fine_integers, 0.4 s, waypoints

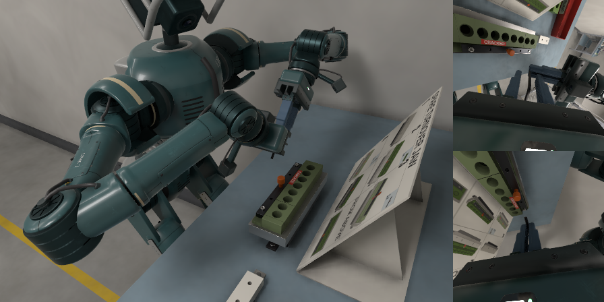R 353 -73 184, 1 70 -71, -100 0 -1, 5. L 353 -35 205, -1 -69 -72, 1 -72 69, 30. Base. Camera 629 -627 586, -49 68 -55, 83 55 -6
35343,-7303,18357,-17625,17618,7174,459,35275,-3501,20502,23744,59,-199,2960,0,0,0

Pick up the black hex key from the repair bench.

35334,-7285,18373,-17624,17612,7178,8,35302,-4132,20201,23735,57,-181,2960,1,-19,4
